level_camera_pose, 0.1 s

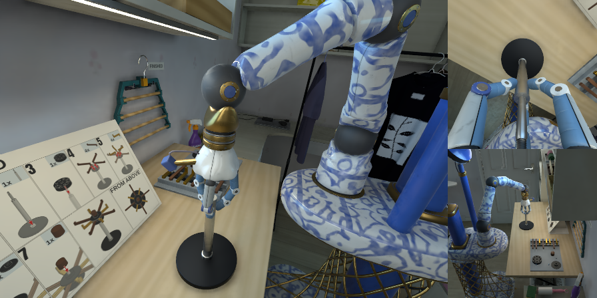R 4 300 354, 0 100 1, 22 -1 98, 15, tips 0 -18 145, 13 10 146, -9 8 143. Base. Camera 1316, 4 41 91, 100 -9 0
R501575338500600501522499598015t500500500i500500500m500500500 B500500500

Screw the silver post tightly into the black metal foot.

R501575337500600500549500587000t500514493i484480487m513490490
